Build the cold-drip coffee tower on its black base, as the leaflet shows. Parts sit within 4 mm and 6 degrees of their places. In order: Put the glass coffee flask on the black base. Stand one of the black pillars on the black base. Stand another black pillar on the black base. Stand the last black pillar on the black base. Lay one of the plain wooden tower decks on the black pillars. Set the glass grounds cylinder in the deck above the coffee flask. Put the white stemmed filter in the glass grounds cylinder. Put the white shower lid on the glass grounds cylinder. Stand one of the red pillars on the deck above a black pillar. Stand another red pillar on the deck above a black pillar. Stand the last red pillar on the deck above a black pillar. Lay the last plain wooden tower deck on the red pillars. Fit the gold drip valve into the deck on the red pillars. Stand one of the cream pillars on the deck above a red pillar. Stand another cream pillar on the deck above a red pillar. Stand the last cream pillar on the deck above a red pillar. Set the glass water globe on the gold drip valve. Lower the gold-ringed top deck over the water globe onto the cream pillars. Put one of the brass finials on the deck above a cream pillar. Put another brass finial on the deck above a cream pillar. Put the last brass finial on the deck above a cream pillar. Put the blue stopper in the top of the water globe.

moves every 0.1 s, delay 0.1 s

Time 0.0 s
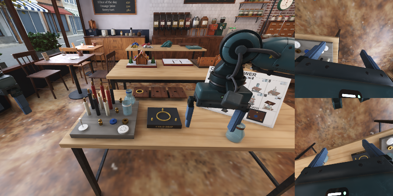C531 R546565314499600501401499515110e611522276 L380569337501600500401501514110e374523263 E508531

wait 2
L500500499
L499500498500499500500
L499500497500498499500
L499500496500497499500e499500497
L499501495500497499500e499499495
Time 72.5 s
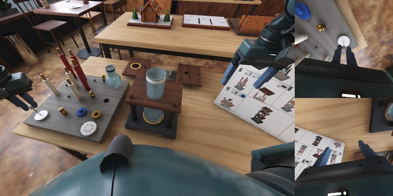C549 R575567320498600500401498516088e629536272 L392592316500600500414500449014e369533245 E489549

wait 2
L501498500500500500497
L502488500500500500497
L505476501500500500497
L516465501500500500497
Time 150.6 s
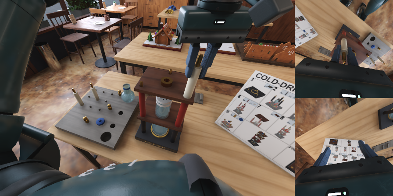C545 R611546268499600501417499556088e632525204 L533543307500600500400500505021e460499320 E521545

hold
hold
hold
hold
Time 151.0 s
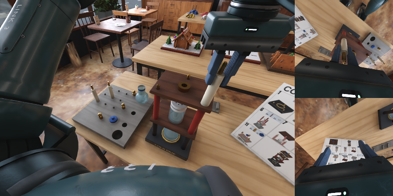C545 R614546258499600501423499564088e629526192 L540544304500600500401500514021e468499323 E527545

hold
L500500500
hold
hold
L500500500
hold
L500500500500500500515
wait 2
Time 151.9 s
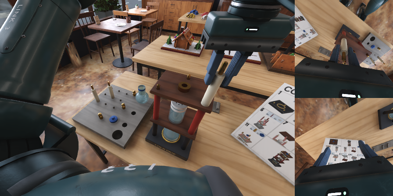C545 R614546258499600501423499564088e629526192 L540544304500600500401500514031e469499323 E527545

hold
L500497500
L500490501
L500482500
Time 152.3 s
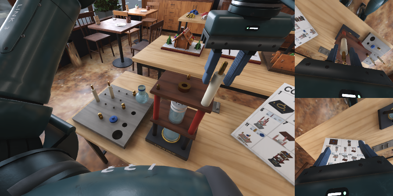C545 R614546258499600501423499564088e629526192 L540543304500600500401500514036e468499323 E527545

L500475500
L499470501
L497467503
L490472508500500500506
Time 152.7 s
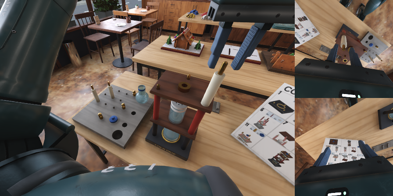C545 R614546258499600501423499564088e629526192 L540531304500600500401500514036e469496321 E527545

L479486517
L470501526e468505509
L464513531
L463520532
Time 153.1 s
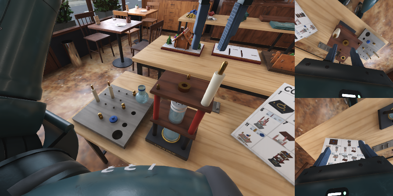C545 R614546258499600501423499564088e629526192 L530527312501600500401501514042e461495322 E527545

L463525531
L464527530
L464527530
L465527530e464520504
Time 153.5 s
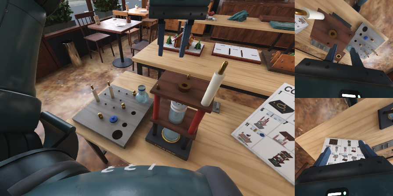C545 R614546258499600501423499564088e629526192 L515538326501600500401501514042e445504327 E527545

L466529529e465519501
L466529529
L466529529
L466530529
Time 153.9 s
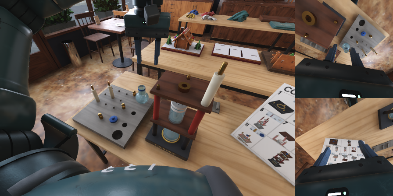C545 R614546258499600501423499564088e629526192 L500550339501600500401501514042e429513328 E527545

L466531529
L466530529
L467530528
L467531528e479514491
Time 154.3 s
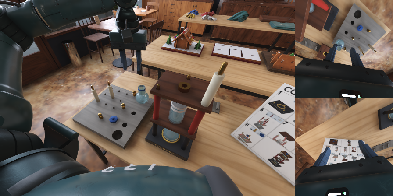C545 R614546258499600501423499564088e629526192 L485563351501600500401501514042e417523326 E527545

L467531528
L467530529
L467531528
L467531528
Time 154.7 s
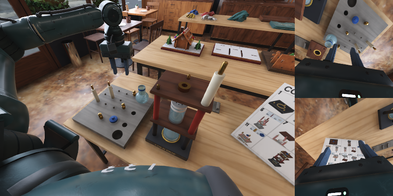C545 R614546258499600501423499564088e629526192 L471577363501600500401501514042e409529323 E527545

L467531528
L467531529
L467530529
L469527526
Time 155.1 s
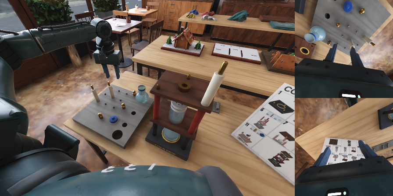C545 R614546258499600501423499564088e629526192 L457590376501600500401501514042e405535321 E527545

L476520520e501503501
L484512513e502500502
L493504506
hold
